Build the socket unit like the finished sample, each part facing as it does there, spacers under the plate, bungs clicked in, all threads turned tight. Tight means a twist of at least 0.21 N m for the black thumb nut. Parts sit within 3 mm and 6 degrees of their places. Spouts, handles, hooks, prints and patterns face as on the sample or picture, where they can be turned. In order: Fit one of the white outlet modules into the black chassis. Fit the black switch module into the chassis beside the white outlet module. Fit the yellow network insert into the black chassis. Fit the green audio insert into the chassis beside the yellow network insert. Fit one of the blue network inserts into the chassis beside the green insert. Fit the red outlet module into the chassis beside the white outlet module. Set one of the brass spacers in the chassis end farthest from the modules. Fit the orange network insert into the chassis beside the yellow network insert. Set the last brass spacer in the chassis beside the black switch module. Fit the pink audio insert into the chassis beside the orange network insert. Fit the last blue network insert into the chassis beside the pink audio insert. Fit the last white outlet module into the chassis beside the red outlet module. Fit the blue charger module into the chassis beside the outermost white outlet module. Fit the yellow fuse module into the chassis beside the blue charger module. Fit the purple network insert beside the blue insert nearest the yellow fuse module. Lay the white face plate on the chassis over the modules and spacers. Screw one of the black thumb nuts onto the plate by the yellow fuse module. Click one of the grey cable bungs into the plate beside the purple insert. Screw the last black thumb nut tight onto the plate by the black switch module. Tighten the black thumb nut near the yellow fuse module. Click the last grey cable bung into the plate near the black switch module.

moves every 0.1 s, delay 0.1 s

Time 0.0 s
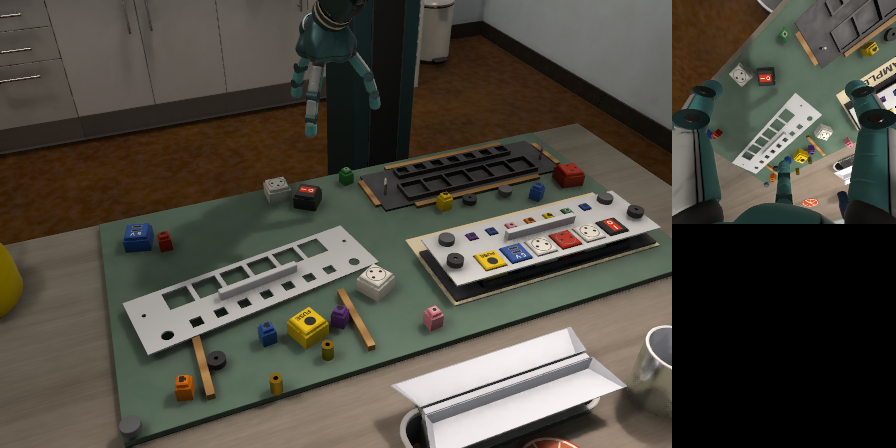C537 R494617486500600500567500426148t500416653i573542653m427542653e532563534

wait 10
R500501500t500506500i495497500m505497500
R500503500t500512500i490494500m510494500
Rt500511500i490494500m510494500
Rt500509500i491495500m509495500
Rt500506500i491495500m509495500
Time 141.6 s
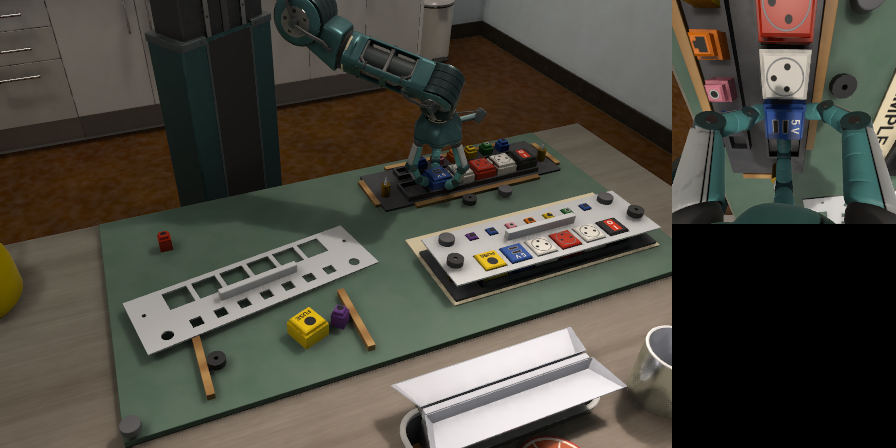C537 R548666504504600502485503401040t500469651i528516651m481511649e486585508

R500494500t500499500i500500501m499500500
R499486498500501501500t500499500i501500500
R494477489501505500500t500499500i501500500m499501500
R486473477501512500500t500499500i501501499m498501500
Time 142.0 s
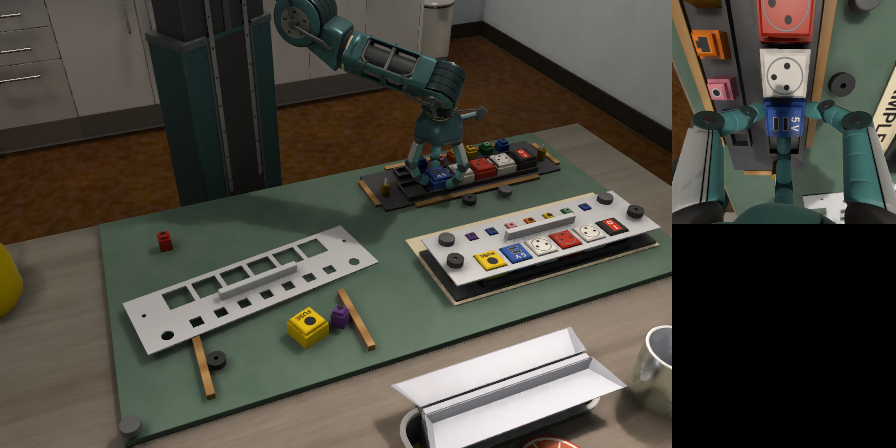C537 R548663504503600502484502401044t500466652i530517652m480512650e485585509

R475481460501520501500t500494500i505503500m492505501
R467493448500526502500t500490500i509505500m484509502
R464500441500529502500i507504501m485509502
R463501440500530501500t500495501
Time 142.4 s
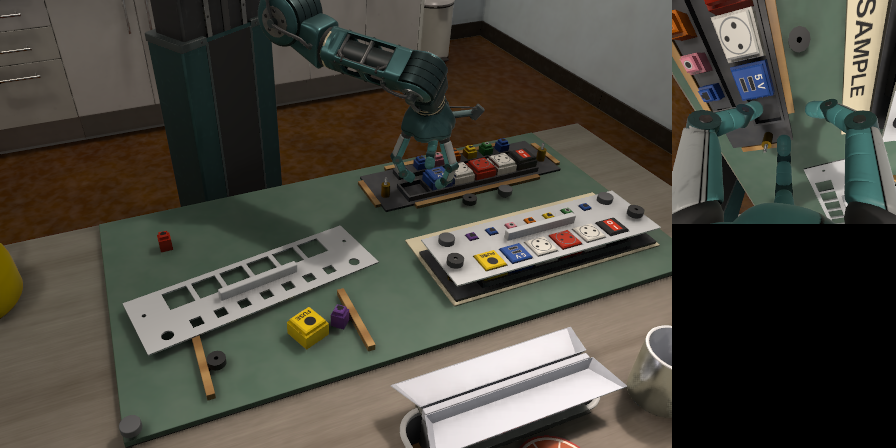C537 R539656490503600502461504408056t500461652i534519651m473516651e478585511

R463501440500530501500m495503501
R462501440499531502500
R463501439499531503500m498501500
R463501439499530502500
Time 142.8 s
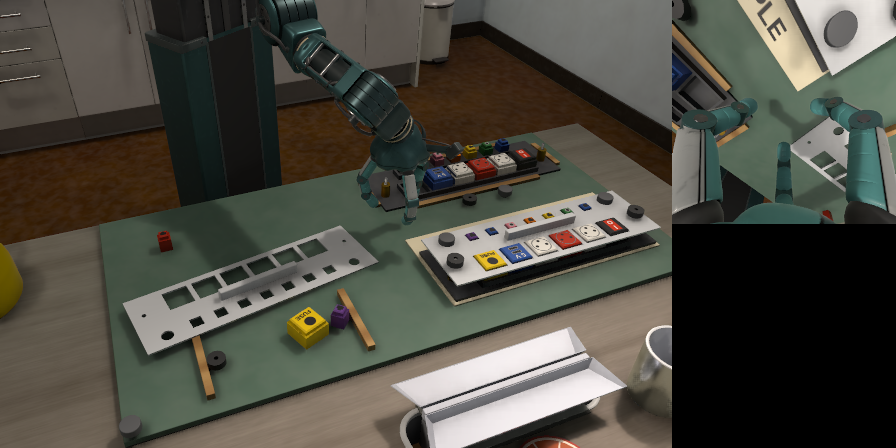C537 R523656466503600502426504433071t500456653i538522652m463522652e477585509

R463501439499530502500
R463500439499530502500
R463500439499530502500
R463500439499530502500
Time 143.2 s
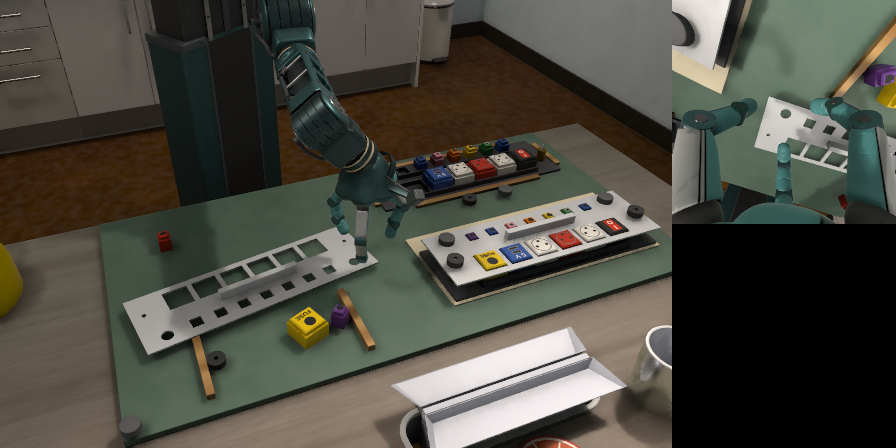C537 R508656441502600501405502469072t500456653i538522652m461522652e478584498

R462500439499530501500
R464500441499530501500
R468502448499526501500
R475504458499521501500
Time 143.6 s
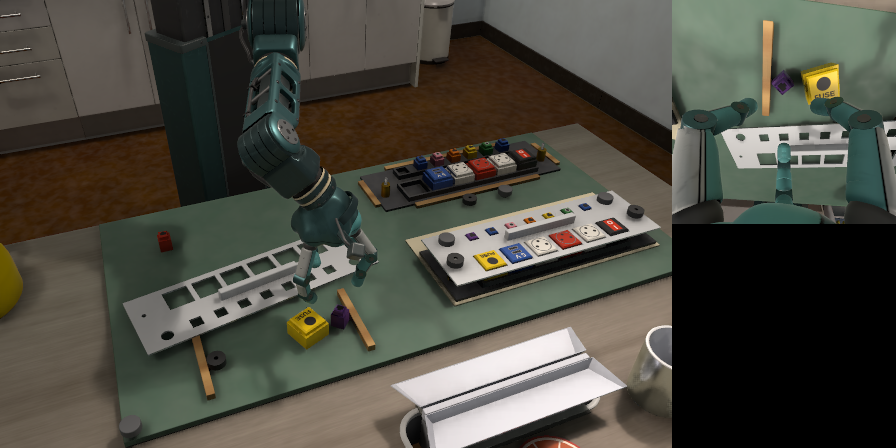C537 R493656417501600501401501511072t500456653i538522652m461522652e475580482

R486509476499512501500
R495511492
R500509500
hold
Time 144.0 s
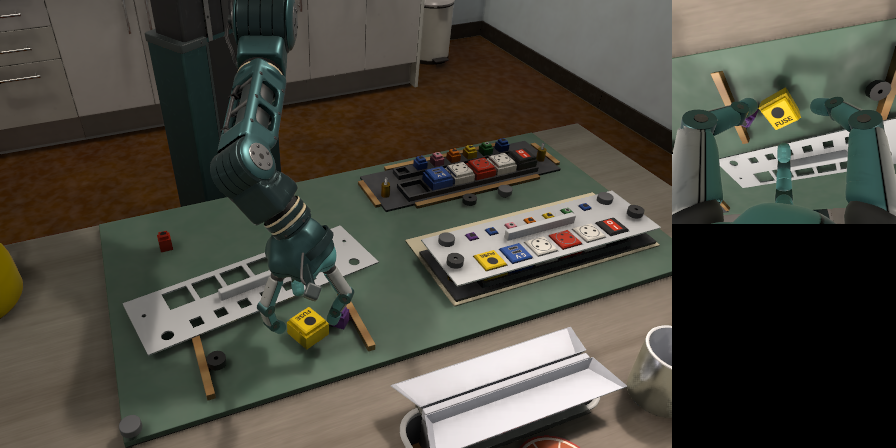C537 R486659406500600501405500530072t500456653i538522652m461522652e472575471

hold
hold
hold
R501506500t500506499i495497500m505497500
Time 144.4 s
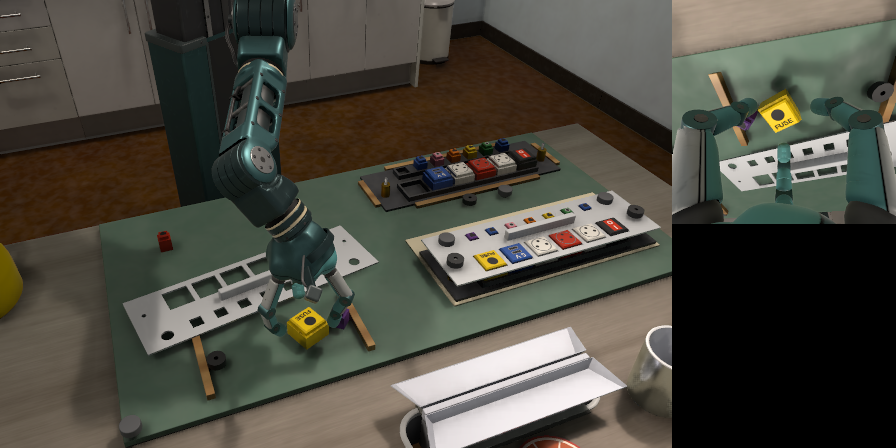C537 R486660406500600500405500530072t500456653i538522652m461522652e472574471

R501512500t500512499i491495500m509495500
R501516499t500512500i490494500m510494500
R501516499t500511500i490494500m510494500
R500511500t500502499i496498499m504498499
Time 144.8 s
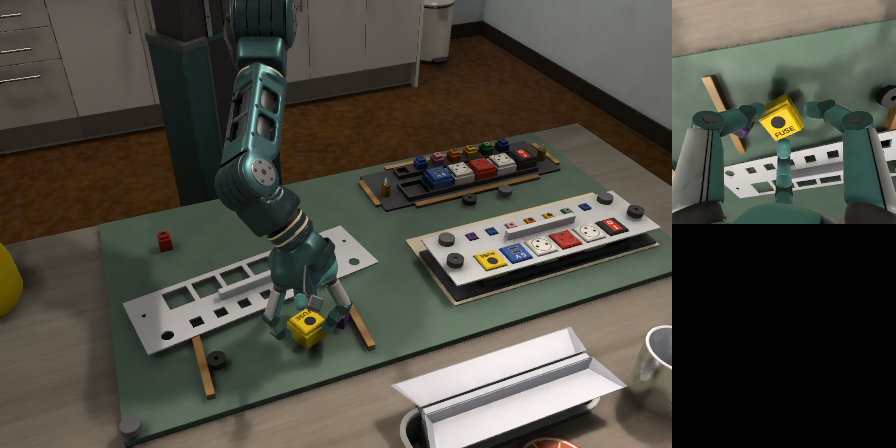C537 R486665406500600500405500530051t500467652i529517652m470518652e472572468

Rt500504498i494497498m507496498
Rt500508498i492495497m512493497
R500501500500500500500t500510498i492495497m512493497
Rt500510498i493496498m513493496
